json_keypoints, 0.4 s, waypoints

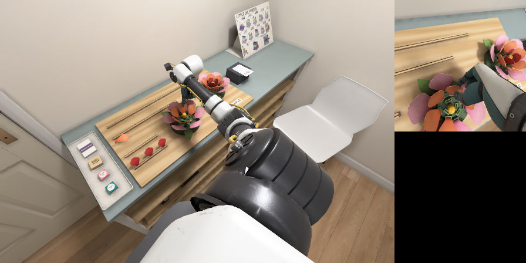R 468 -524 102, -7 46 -89, 48 -77 -43, 5, tips 15 32 124, 16 61 126, 7 44 73, -10 41 65, -22 40 58. Base. Head -53 53. Camera 36 -66 691, 36 -48 -80, -80 -60 0
{"arm": {"points": [475.8, -578.7, 207.9, 461.7, -514.0, 107.0, 473.8, -533.4, 96.1], "thumb": [14.9, 32.3, 124.4], "index": [15.7, 61.0, 125.6], "middle": [6.6, 44.4, 72.7], "ring": [-9.9, 41.1, 64.9], "little": [-21.8, 39.7, 57.7]}, "base": [0.0, 0.0, 0.000], "head": [-0.926, 0.919]}

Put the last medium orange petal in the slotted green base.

{"arm": {"points": [483.7, -589.7, 244.9, 466.5, -519.3, 147.0, 486.7, -550.9, 129.5], "thumb": [14.9, 20.8, 124.4], "index": [14.7, 72.9, 125.7], "middle": [6.6, 44.3, 73.5], "ring": [-9.9, 40.1, 65.9], "little": [-20.9, 39.6, 59.0]}, "base": [0.1, 0.2, 0.000]}
